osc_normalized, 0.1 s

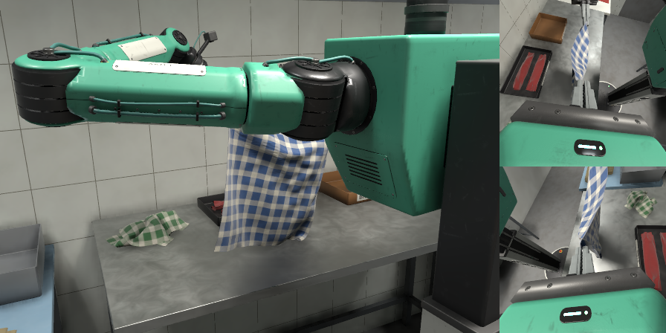R 432 -136 340, -17 76 -62, 98 20 -3, 2. L 442 198 437, -5 -77 -64, -100 6 0, 2. Base. Camera -506 677 567, 85 -46 -27, -48 -87 -3

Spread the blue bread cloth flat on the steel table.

[-0.018, -0.027, 0.068, -0.011, -0.001, -0.058, 0.93, -0.003, -0.006, -0.010, 0.000, 0.000, 0.000, 0.92, 0.000, 0.000, 0.000]
